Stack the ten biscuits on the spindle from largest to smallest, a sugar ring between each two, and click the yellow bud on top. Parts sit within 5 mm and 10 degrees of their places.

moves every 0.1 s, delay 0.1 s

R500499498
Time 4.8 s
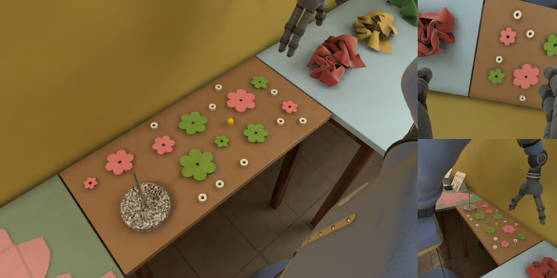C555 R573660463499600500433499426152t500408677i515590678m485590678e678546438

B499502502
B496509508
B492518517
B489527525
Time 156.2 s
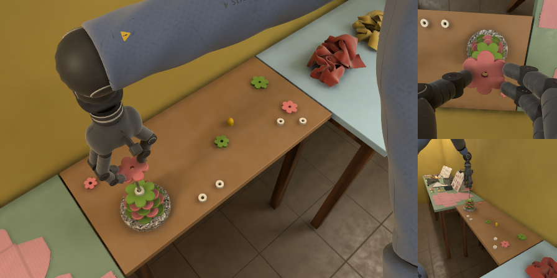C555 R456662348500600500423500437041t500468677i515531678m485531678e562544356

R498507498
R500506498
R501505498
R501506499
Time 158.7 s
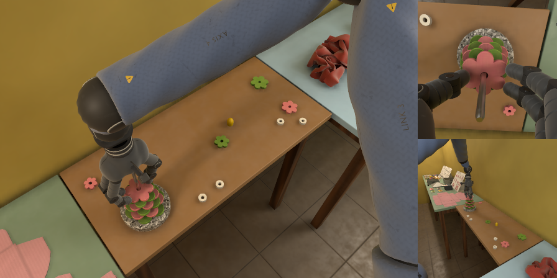C555 R455687348500600500423500437055t500460676i515538678m485538678e555556364

R500479499
R500468499
R500459499
R501455499
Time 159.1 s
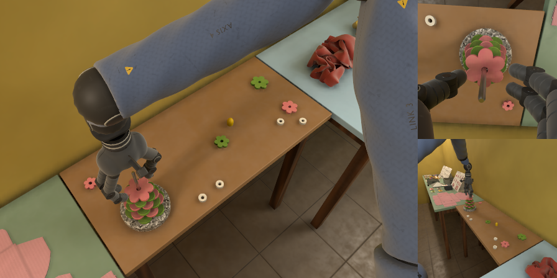C555 R455677348499600500423500437058t500459676i515539678m485539678e559550360

R501458499
R500468499
R500478499
R500489499
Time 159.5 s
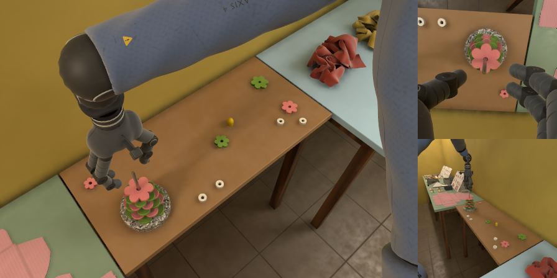C555 R455662348499600500423499437058t500459676i515540678m485539678e562544356

hold
hold
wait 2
Rt500498501i500503501m500503501
Rt500485505i500515504m500515504
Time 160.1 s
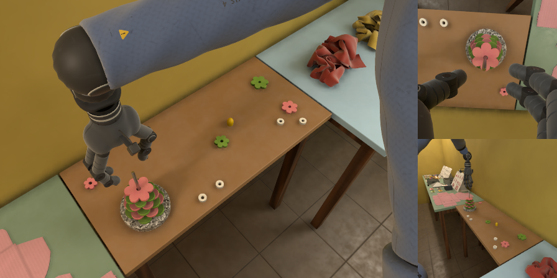C555 R455660348500600500423500437059t500459676i515540678m485540678e562544356

Rt500467505i500530504m500530504
Rt500459501i500543500m500544500
Rt500466497m500533498
Ri500524496m500524496
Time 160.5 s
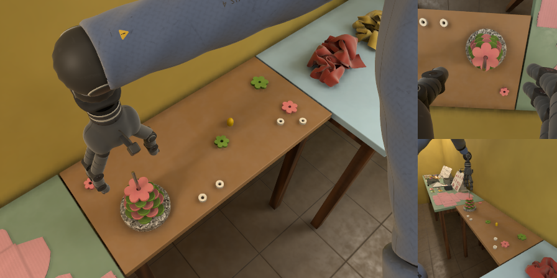C555 R455660348500600500423500437139t500419680i515580681m485580681e562544356

Rt500488496m500510497
hold
Rt500496498
R502495499t500508500i500492500m500493500
